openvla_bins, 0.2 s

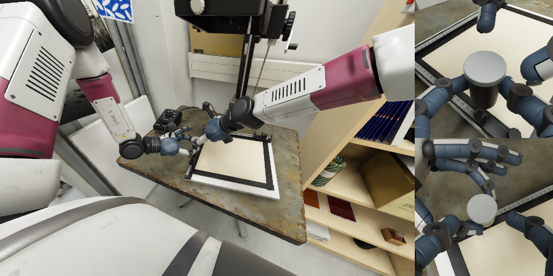R -27 -2 542, -58 26 77, 57 -54 61, 45, tips 0 -33 145, 23 100 132, 0 29 146, -23 100 132. L -54 26 582, 83 1 56, 42 66 -63, 23, tips 0 22 144, 23 -78 145, 0 -19 146, -23 -78 145. Camera 510, 0 -75 -66

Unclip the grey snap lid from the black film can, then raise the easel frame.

121 131 138 128 129 128 90 128 129 128 128 128 128 128 130 128 128 128 128 128 128 128 128 128 128 17 128 128 128 128 128 128 128 128 128 128 128 128
